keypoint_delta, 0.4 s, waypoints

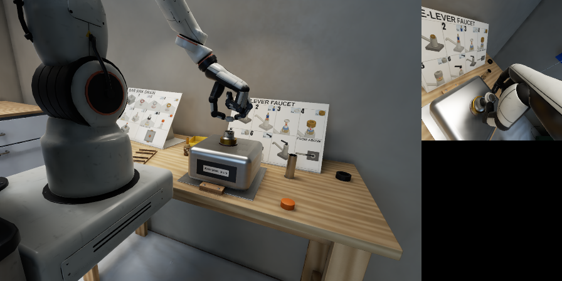R 76 150 739, 3 100 -1, 100 -3 -5, 15, tips 24 40 155, 25 90 156, 9 63 91, -14 59 82, -31 59 74. Base. Camera 1181, 1 29 96, 100 -5 0

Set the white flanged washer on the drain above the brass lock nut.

R499526500517500499487500501t500503499i500496499m500500500r500500500l501500500 B500500500
